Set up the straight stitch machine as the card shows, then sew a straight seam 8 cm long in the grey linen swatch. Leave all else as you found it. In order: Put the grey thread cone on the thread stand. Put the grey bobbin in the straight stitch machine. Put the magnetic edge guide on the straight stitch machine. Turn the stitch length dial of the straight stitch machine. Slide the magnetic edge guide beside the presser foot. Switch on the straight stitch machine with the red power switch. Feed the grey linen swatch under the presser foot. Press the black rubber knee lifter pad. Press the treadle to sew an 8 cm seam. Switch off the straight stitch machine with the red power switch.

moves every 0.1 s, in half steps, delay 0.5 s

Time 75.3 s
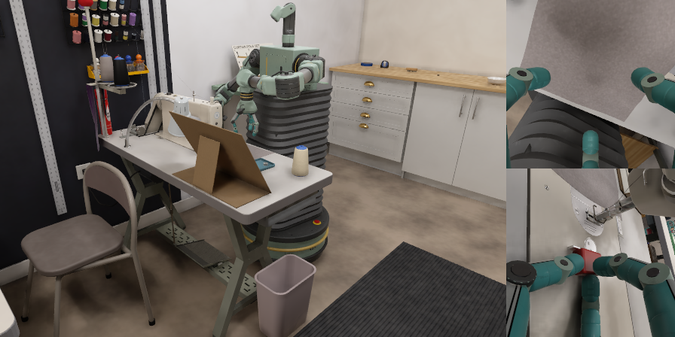C523 R446648702502538407414454479011t500484645i510506643m488507644e456620826 L494627671500600500408500460085t500550646i543475647m456475646e536566615

L491486501500366500500
R502498494 L491486501500368500500
Rt500501499 L491488501500384500500
Rm499499500 L493490501500408500500
L496494500500440500500
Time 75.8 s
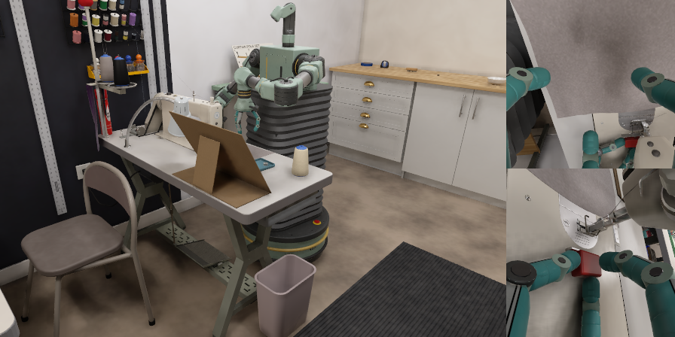C523 R446648697503538407414454479022t500480648i515509647m484510647e456623821 L491624671500600500479500402085t500550646i543475647m456475646e535572616

Rt500502499
Rm498499500
Rt500503499
hold
Rt500503499
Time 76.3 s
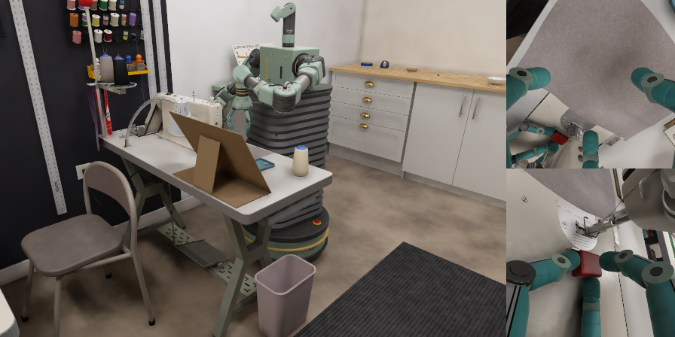C523 R446648696503538407414454479022t500480647i516509647m484510647e456623820 L489622671500600501552500414085t500550646i543475647m456475646e533578618

R503496508 L502488501
R502494522 L501468503500502500500
R500488546499500497500t500503499m498498501 L500438506499504502500
R500482574500500496500 L499404513499506502500
R496474602507504494500t500499500m501500500 L498380514500508500500
R491464626520506493500 L498368516500510500500
R483452645539510490500 L497364518500510500500
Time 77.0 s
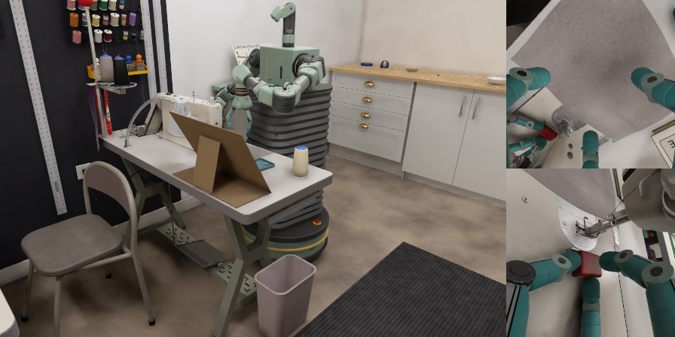C523 R446648697503538407414454479021t500482647i516509647m484510646e456622821 L489621671500600501556500417085t500550646i543475647m456475646e533578618

R474442660557514489500 L493366523500510500500
R470434672564518486500 L486368529500510500500
R471426679560526486500 L477374540500510500500e460392540
R479424675545532486500 L469384548500510500500e455396551
R491426661524538488500e539240562 L464402554500510500500e455408555
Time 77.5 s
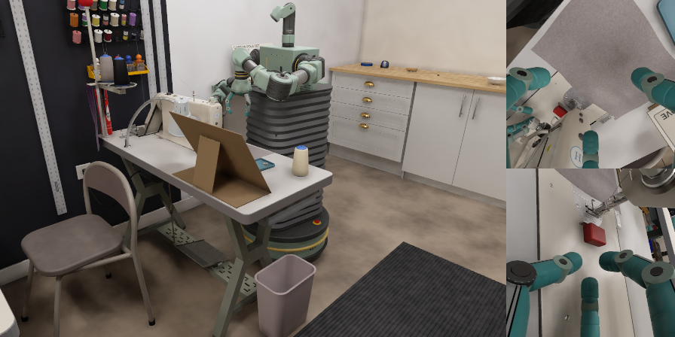C523 R444643718502546411411459478021t500482646i516509647m483509647e454607839 L488599674500600500551500414085t500550646i543475647m456475646e527561619

R502426646506542490500e565254542 L461418557500510500500e454424559
R507424644496548490500e600284535 L454428563500512500500e451434566
R510418654491554490500 L446432573500512500500
R513412666489558489500 L437436584500512500500
R516410674487562490500 L431440593500512500500
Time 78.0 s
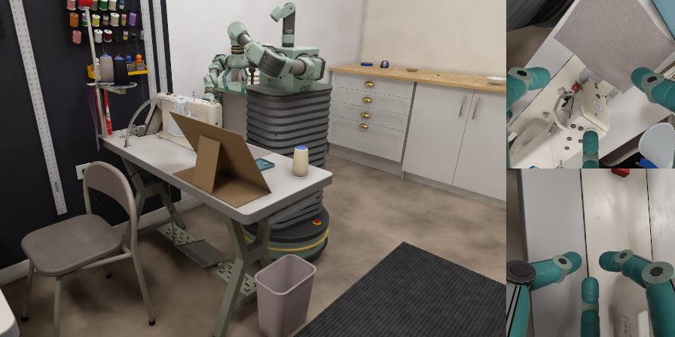C523 R438630754493574433404476483021t500482646i516509647m484509647e453560857 L483574682500600500545500411085t500550646i543475647m456475646e519540627

R525408675486560492500 L430442596499512502500
R537406671486554498500e628350438 L428444596501512503500
R548416646486544503500 L439452579501510503500
R547434611489530506500 L458466554501508503500
R545452579491520505500 L477478534
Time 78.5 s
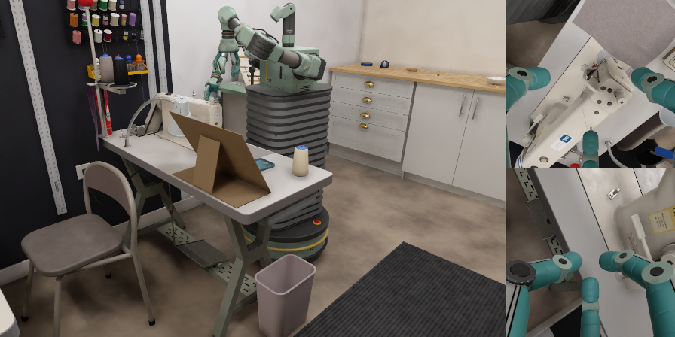C523 R439614785474572436404484520021t500482646i516509647m484509647e479518862 L471560697501600500537499407085t500550646i543475647m456475646e508526643

R541462563491514505500e529466473 L486486522
R539466557492514503500e472458452 L488488519500502500500
R540462564493516506500e436456441 L489490515500502500500
R549452585492520510500e428464444
R559440603490524513500e454478466
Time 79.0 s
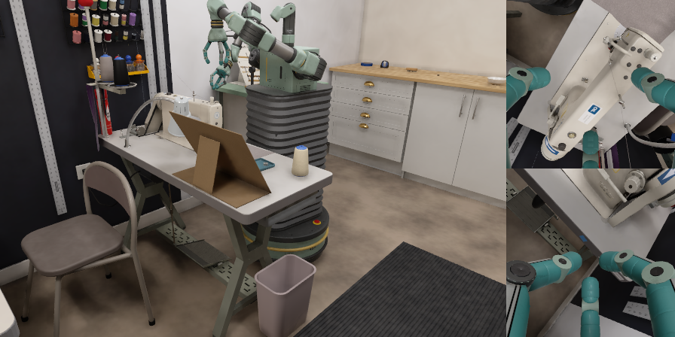C523 R445599814455566440414486549021t500482646i516509647m484509647e502496853 L459552712500600500531500405085t500550646i543475647m456475646e501518661

R565438605488524512500e484492487 L504496502
R562444595489522511500e506500502
R548460568491516507500e510504508
R528478538
L501498498
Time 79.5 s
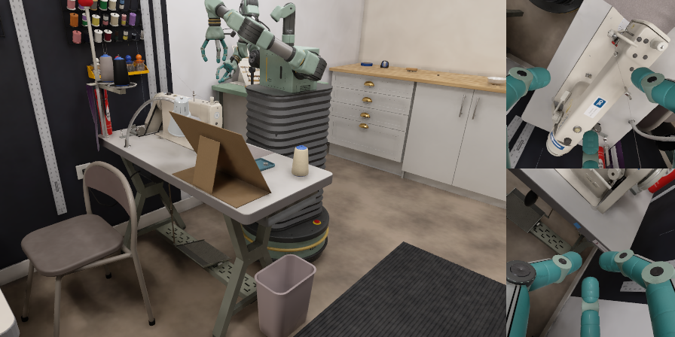C523 R454591829445561443421486560021t500482646i516509647m484509647e495488843 L456551714501600500530500405085t500550646i543475647m456475646e500516665

hold
hold
hold
hold
hold
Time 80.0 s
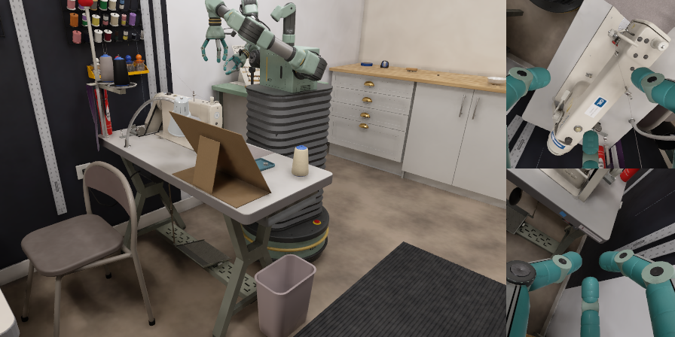C523 R462583843436555446429486569021t500482646i516509647m484509647e496488843 L457550715500600500530500405085t500550646i543475647m456475646e500516665

L504496500
hold
hold
L504498500 B500501502
B500506511
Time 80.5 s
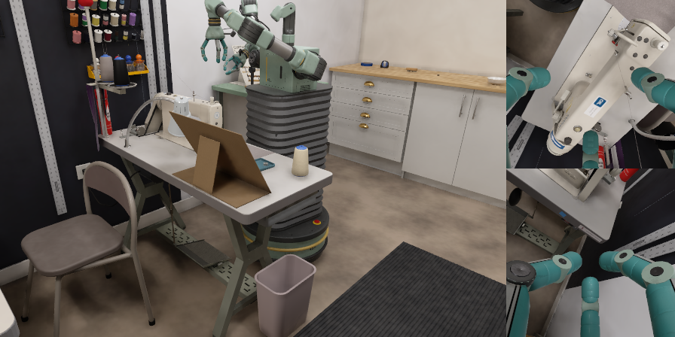C523 R462583843436555446429486569021t500482646i516509647m484509647e496488843 L457550715500600500530500405085t500550646i543475647m456475646e500516665

R503496499 B500513527
B500522544
B500528558
B500533566
B499535570
B499534568
B499530562
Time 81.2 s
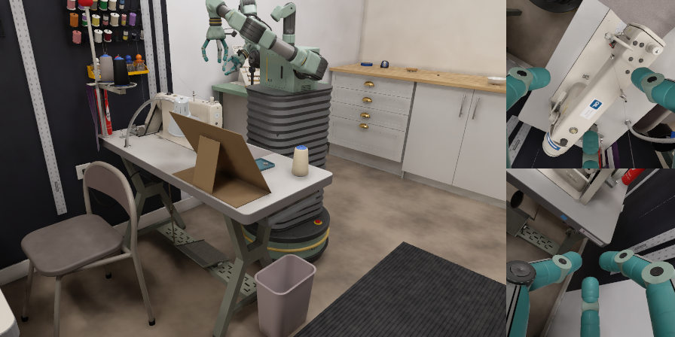C523 R458584836439554442426486565021t500482646i516509647m484509647e493488835 L460550708501600499535499406085t500550646i543475647m456475646e509516657

B500525551
B500518537
B500509519
L499498502
hold
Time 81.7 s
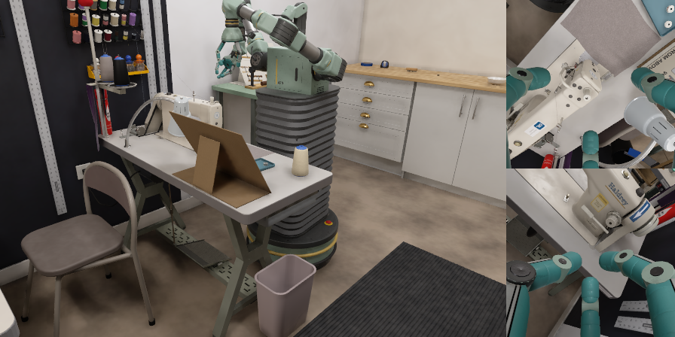C523 R452583797454555430412485546021t500482646i516509647m484509647e485488806 L484550673500600500556500417085t500550646i543475647m456475646e542516637

hold
hold
hold
hold
hold
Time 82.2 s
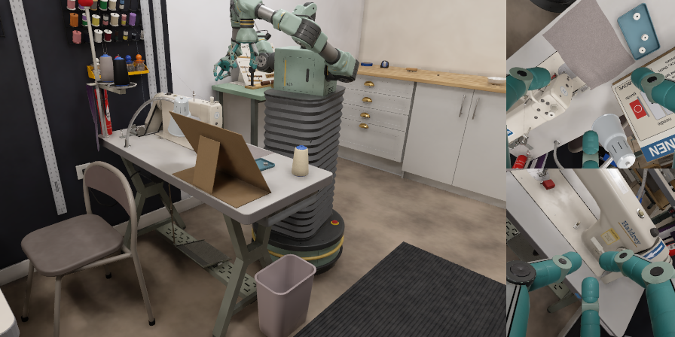C523 R452583783461555426409486538021t500482646i516509647m484509647e483488797 L494550663500600500563500423085t500550646i543475647m456475646e552516633

hold
L501498503
Le503494503
R504496500 Le509484504
Le512474507
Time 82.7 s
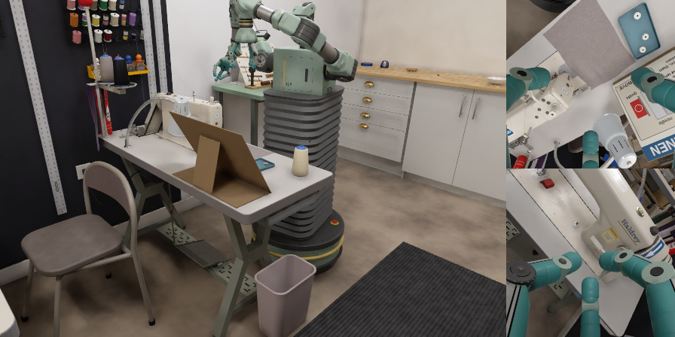C523 R452583784461555426409485538021t500482646i516509647m484509647e484488797 L494550663500600500563500422085t500550646i543475647m456475646e553516633

Le513472510
hold
hold
hold
hold
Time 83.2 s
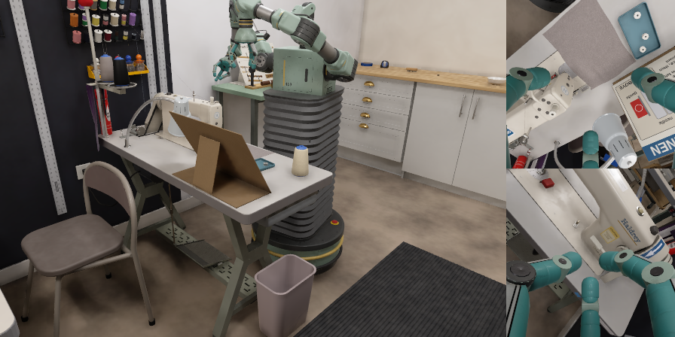C523 R451583784461555426409486538021t500482646i516509647m484509647e484488797 L494550663500600500563500422085t500550646i543475647m456475646e554514633

hold
R504498502
R504504502e496508500 L504504502e499506502
R502514501e496518500 L504514502e499516502
R502526501e496528498 L504526502e499528502
